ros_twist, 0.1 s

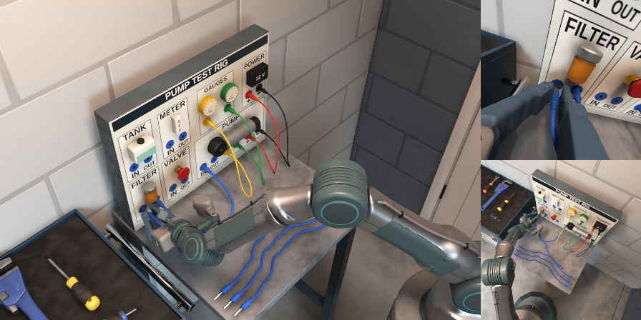R 738 397 963, 94 -3 -33, -1 -100 5, 13. Base. Camera -77 804 2057, 53 -47 -71, -67 -75 0

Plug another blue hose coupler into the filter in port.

twist: {linear: {x: 0.027, y: 0.003, z: 0.001}, angular: {x: 0.00, y: 0.00, z: 0.00}}
gripper: {position: 0.000}
cmd_vel: {linear: {x: 0.000, y: 0.000}, angular: {z: 0.00}}
